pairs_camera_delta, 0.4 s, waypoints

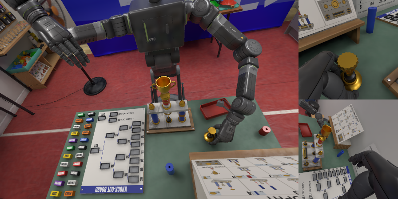R -264 -159 515, 18 57 80, 75 44 -49, 96, tips 15 -12 123, 21 106 124, 4 106 125, -13 107 122, -28 104 102. L 319 195 736, -32 44 84, 26 -81 53, 34, tips 15 -13 124, 15 -79 125, 6 -45 62, -10 -42 56, -22 -42 51. Base. Camera 1641, -18 -58 -80

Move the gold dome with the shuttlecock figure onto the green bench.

R: position x=+0 y=+0 z=+0 | L: position x=+2 y=+4 z=+5 grip=-15 thumb thumb_x=+2 thumb_y=-24 thumb_z=-4 index index_x=+2 index_y=+24 index_z=-5 middle middle_x=+0 middle_y=+0 middle_z=+0 ring ring_x=+0 ring_y=+0 ring_z=+0 little little_x=+0 little_y=+0 little_z=+0 | base forward=+0 left=+0 turn_left=+0.0
